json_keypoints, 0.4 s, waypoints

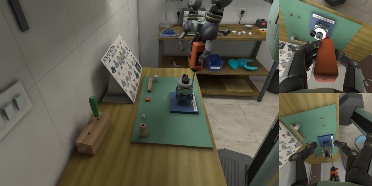R 462 -137 1078, -5 30 -95, -99 -17 0, 45, tips 0 -33 145, 23 102 129, 0 30 147, -23 102 129. L 382 112 1141, 20 10 -97, -50 86 -2, 36, tips 0 29 144, 23 -19 146, 0 -24 146, -23 -23 146. Base. Camera 310 859 1459, 36 -73 -58, -91 -41 -4
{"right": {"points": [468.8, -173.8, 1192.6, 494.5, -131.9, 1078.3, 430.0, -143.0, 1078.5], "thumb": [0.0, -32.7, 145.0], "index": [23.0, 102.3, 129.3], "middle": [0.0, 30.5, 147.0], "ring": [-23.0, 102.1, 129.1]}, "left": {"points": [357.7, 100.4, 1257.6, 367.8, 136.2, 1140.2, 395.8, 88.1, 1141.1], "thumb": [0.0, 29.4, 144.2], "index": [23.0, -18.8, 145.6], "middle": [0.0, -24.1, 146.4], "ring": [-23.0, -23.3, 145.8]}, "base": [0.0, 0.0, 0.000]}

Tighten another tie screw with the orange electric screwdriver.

{"right": {"points": [468.7, -173.7, 1192.7, 494.4, -131.8, 1078.4, 429.9, -143.0, 1078.6], "thumb": [0.0, -32.4, 144.9], "index": [23.0, 101.4, 130.0], "middle": [0.0, 30.1, 146.9], "ring": [-23.0, 101.4, 129.9]}, "left": {"points": [356.6, 100.0, 1252.1, 370.4, 129.5, 1134.8, 391.0, 94.1, 1135.4], "thumb": [0.0, 0.9, 133.9], "index": [23.0, -3.8, 139.6], "middle": [0.0, -6.2, 140.3], "ring": [-23.0, -7.0, 140.2]}}
